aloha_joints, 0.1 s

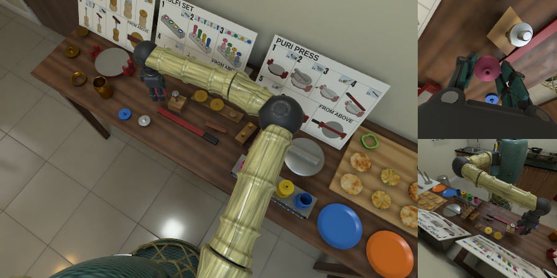R joints 101 29 75 90 -80 -80 -30, 810 -48 83, 1 1 -100, -100 1 -1, 49. Torso joints 556. Base. Camera 208 -256 1043, 38 1 -93, -1 -100 -1
[1.763, 0.503, 1.316, 1.574, -1.401, -1.399, -0.522, 0.44, 0.556, 0.000, 0.000, 0.000]

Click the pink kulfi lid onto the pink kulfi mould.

[1.807, 0.575, 1.321, 1.732, -1.386, -1.419, -0.415, 0.35, 0.556, 0.000, 0.000, 0.000]
